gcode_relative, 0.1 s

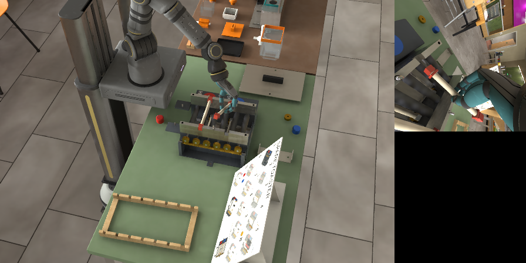R 418 -135 202, -19 -37 -91, 96 -25 -10, 7, tips 13 29 104, 18 48 106, 3 49 105. Base. Camera 668 -1268 1458, -19 61 -77, 96 27 -3

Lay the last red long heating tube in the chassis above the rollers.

G91 G1 X5.1 Y2.5 Z5.0 A5.0 B3.8 C1.2 S0.0
